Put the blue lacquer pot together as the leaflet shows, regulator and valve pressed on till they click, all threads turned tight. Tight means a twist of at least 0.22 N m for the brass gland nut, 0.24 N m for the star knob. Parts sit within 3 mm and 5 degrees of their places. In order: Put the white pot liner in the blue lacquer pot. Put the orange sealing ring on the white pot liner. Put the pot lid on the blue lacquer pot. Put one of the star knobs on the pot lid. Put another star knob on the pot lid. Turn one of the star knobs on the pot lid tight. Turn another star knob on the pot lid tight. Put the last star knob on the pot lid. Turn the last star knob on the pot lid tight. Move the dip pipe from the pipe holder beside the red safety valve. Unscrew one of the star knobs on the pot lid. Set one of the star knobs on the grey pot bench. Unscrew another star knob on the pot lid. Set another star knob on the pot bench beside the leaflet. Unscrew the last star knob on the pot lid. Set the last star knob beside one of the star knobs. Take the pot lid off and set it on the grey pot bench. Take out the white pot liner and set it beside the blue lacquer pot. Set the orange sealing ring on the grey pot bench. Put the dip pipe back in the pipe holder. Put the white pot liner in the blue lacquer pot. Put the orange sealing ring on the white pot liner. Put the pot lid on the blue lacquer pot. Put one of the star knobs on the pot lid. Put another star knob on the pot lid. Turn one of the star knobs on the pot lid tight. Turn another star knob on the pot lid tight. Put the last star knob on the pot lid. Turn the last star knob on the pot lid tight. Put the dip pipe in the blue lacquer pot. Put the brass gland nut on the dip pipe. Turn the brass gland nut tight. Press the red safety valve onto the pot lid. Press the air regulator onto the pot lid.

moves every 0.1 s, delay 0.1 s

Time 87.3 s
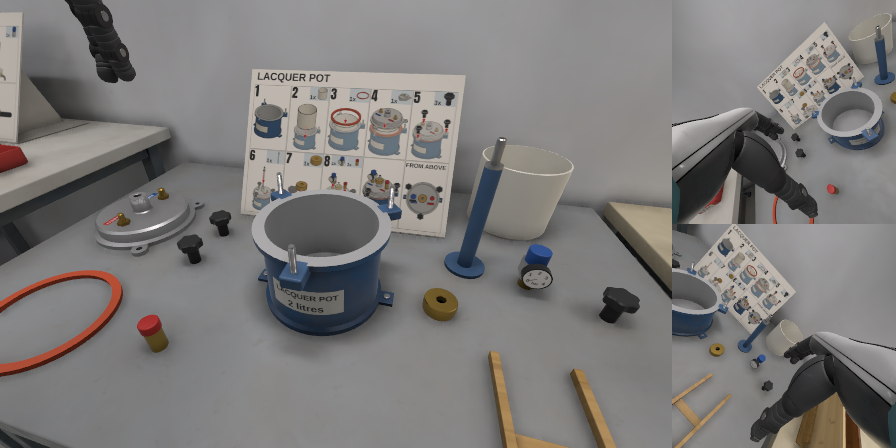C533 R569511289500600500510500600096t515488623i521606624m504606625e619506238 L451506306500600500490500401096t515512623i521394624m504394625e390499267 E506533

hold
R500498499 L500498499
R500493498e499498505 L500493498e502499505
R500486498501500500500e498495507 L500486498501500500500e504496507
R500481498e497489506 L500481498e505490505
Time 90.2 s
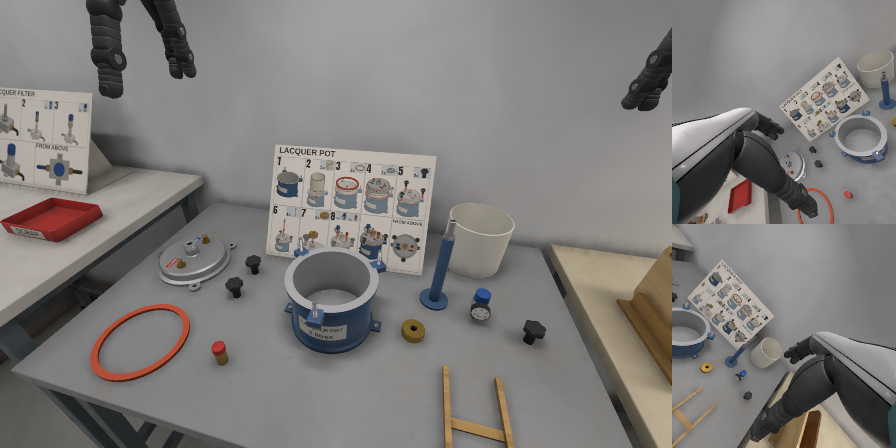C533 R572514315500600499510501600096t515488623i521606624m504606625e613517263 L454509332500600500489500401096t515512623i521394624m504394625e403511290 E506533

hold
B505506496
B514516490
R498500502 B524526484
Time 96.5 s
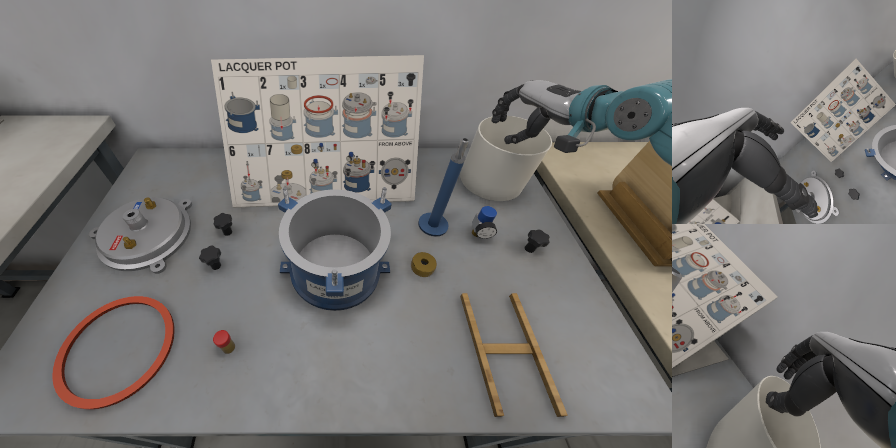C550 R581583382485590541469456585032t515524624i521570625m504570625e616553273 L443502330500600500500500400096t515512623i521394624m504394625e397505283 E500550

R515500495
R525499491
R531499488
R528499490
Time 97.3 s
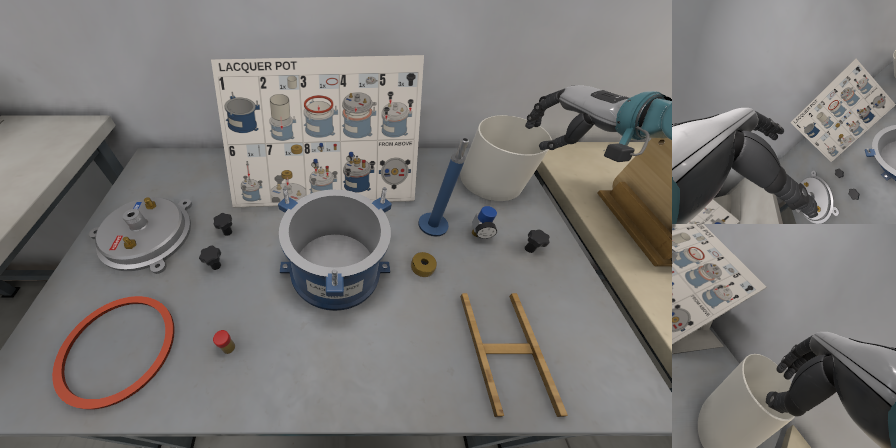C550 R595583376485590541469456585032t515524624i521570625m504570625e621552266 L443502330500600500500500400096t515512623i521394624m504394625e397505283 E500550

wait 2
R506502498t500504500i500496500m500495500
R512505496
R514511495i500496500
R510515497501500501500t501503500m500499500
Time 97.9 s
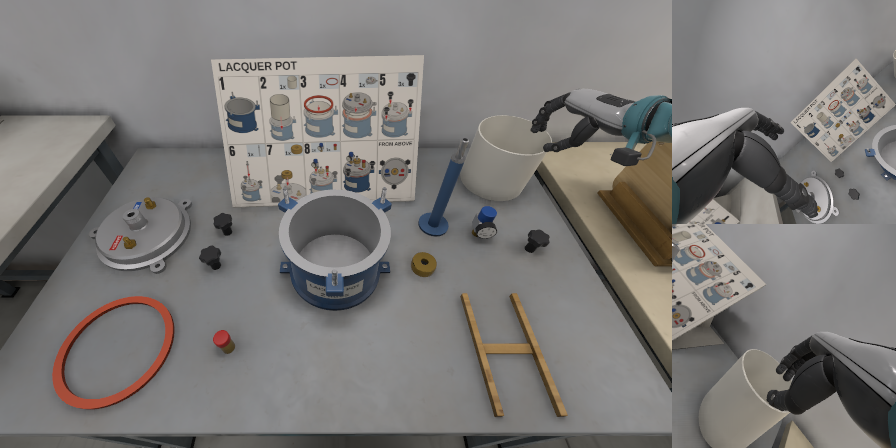C550 R599585375485590541469456585024t515527624i521567625m504566625e622553264 L443502330500600500500500400096t515512623i521394624m504394625e397505284 E500550

R505518498t501512497i500492498m500496499
R501519499t501500500i500499500m500499500
R500518500t501507498i500495499m500496499
R500516500t499495502i500503502m500502501
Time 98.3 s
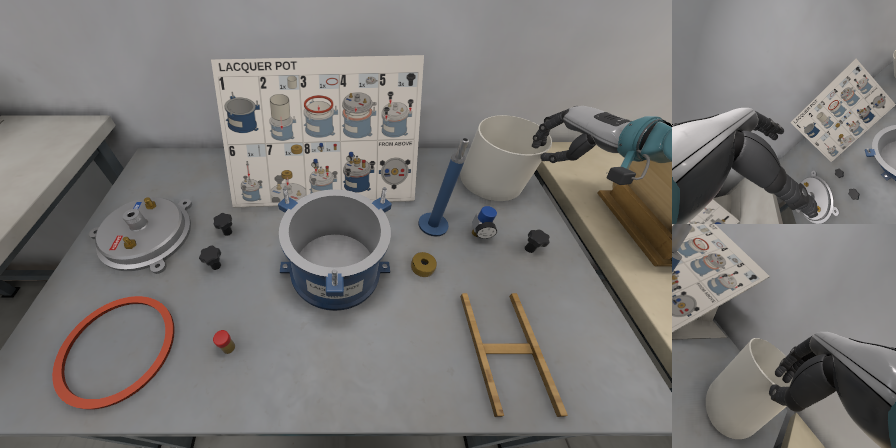C550 R600593374484590542469456584016t516532623i521563624m504564625e622556264 L443502330500600500500500400096t515512623i521394624m504394625e397505283 E500550

R500509500i500503501
hold
Ri500501500m500501500
Rt500499500
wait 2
Rt500505500i500495500m500495500
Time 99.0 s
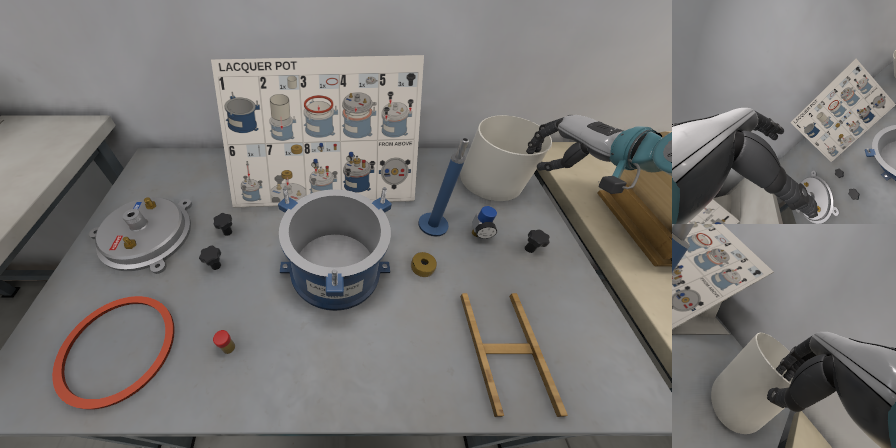C550 R600595374484590542470456584022t515529624i521565625m504566625e621557264 L443502330500600500500500400096t515512623i521394624m504394625e397505283 E500550

hold
Rt500505500i500494500m500495500
Rt500505500i500494500m500495500
Rt500504500i500494500m500495500
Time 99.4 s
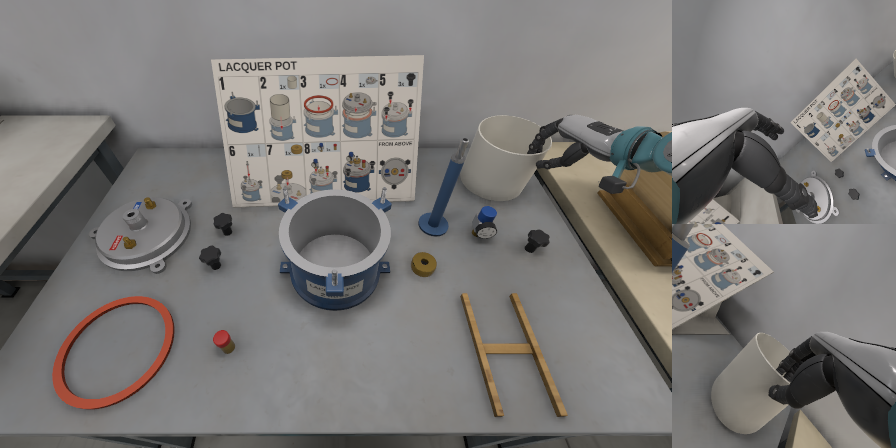C550 R600595374484590542470456584010t515534624i521559626m504560625e621557264 L443502330500600500500500400096t515512623i521394624m504394625e397505283 E500550

Rt500505500i500494500m500495500
Rt500505500i500494500m500494500
Rt500505500m500494500
Rt500503499i500496498m500499499
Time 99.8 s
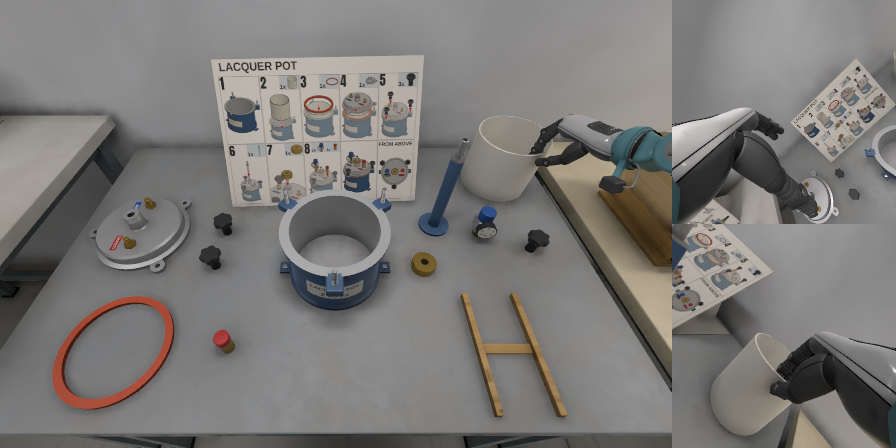C550 R600595375484590542470455584002t515537625i521554627m504554627e621557264 L443502330500600500500500400096t515512623i521394624m504394625e397505284 E500550

Rt501507497i499494497m500499498
Rt501510496i499493497m500498498
Rm500497498
Rt501510497m500496498
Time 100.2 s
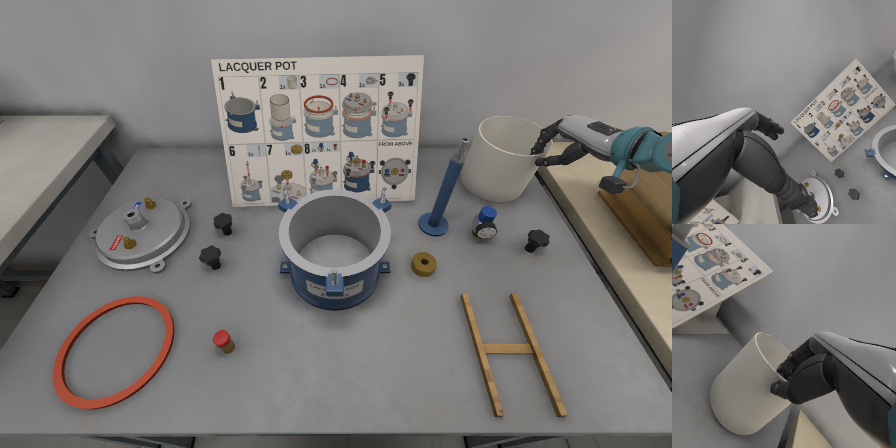C550 R600595374485590542470456584000t515539624i521553626m504555625e621557264 L443502330500600500500500400096t515512623i521394624m504394625e397505283 E500550

Rt502514495i499489496m501494498
Rt502519493i499486494m501493497
Rt502519492
Rt502520492
hold
R500498500
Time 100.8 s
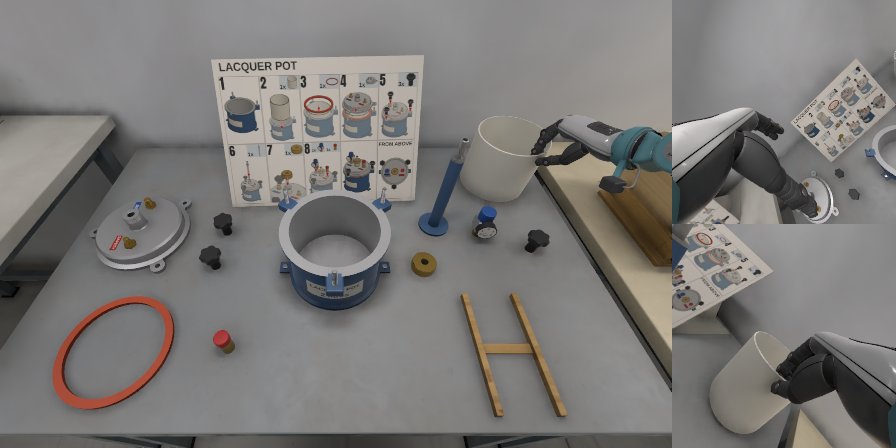C550 R600595374485590541470456584000t515539624i522552625m505554625e621557264 L443502330500600500500500400096t515512623i521394624m504394625e397505283 E500550

R500494500
R500487500
R500479500
R500472500
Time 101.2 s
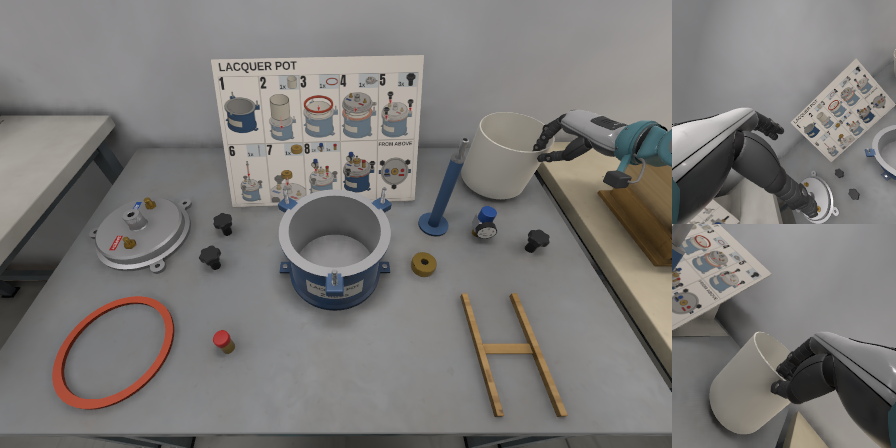C550 R600589374485590541469456584000t515539624i522552625m505554625e622555264 L443502330500600500500500400096t515512623i521394624m504394625e397505283 E500550

R500468500e504484500
R499468500
R500468500
R500468500
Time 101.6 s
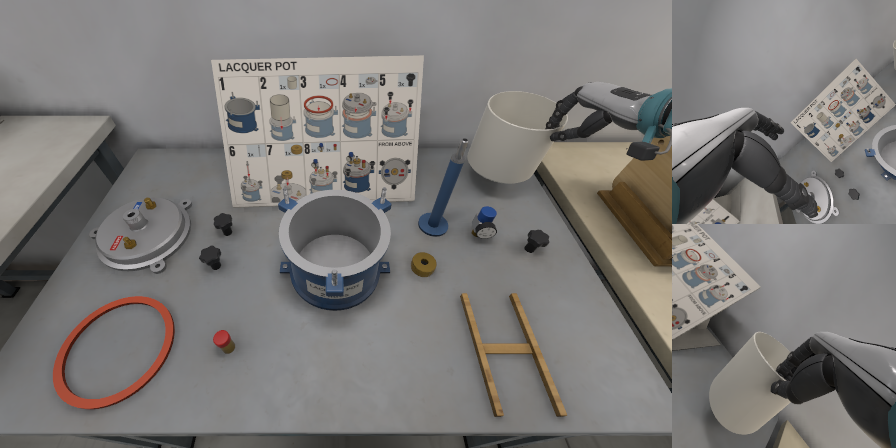C550 R600577375485590541469456584000t515539624i522552625m505554625e623550264 L443502330500600500500500400096t515512623i521394624m504394625e397505284 E500550

R500467500t503519492m500493496
R500468500
R499468500
R499468500
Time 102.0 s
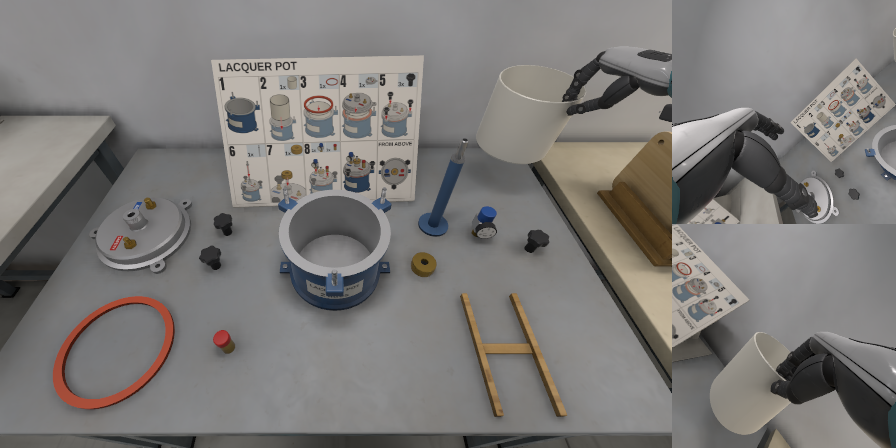C550 R600562375485590541469456584000t515539624i522552625m504554625e623546265 L443502330500600500500500400096t515512623i521394624m504394625e397505283 E500550

R498468498
R496469497500499500500
R493470496500498500500
R491471495500497500500
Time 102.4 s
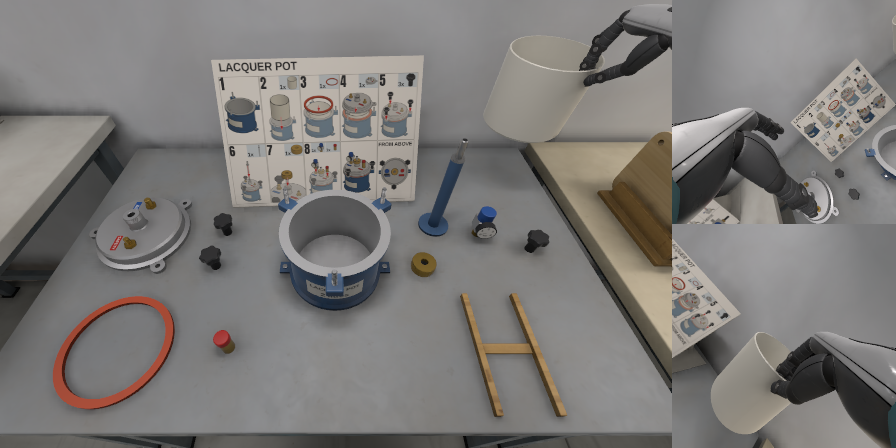C550 R598551374484590541468456584000t515539624i522552625m504554625e622542267 L443502330500600500500500400096t515512623i521394624m504394625e397505283 E500550

R487472492501496500500
R483473490501495501500
R477475486500493501500e501489499
R469477482500491500500
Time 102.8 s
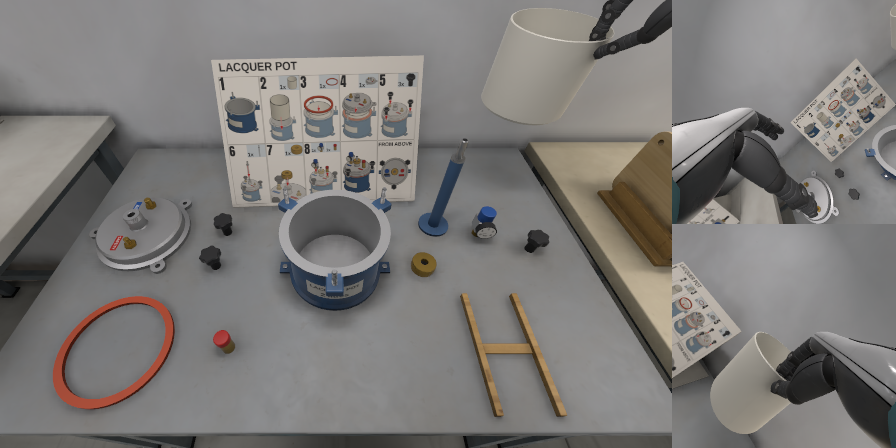C550 R591539369481590540462456581000t515539624i522552625m504554625e622538268 L443502330500600500500500400096t515512623i521394624m504394625e397505283 E500550

R462482477500489500500
R457488474500487500500
R456493473500486501500
R455498473500486501500
